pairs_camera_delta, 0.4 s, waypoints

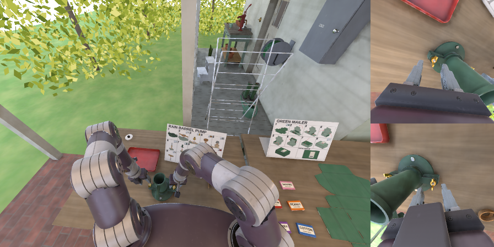R -64 381 826, -23 66 72, 97 6 25, 46. L -250 362 835, 22 69 69, 97 -23 -7, 46. Base. Camera 959, 0 -69 -72

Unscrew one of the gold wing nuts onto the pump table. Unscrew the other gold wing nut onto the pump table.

R: position x=-7 y=+27 z=+31 | L: position x=+19 y=+35 z=+34 | base forward=+0 left=+0 turn_left=+0.0
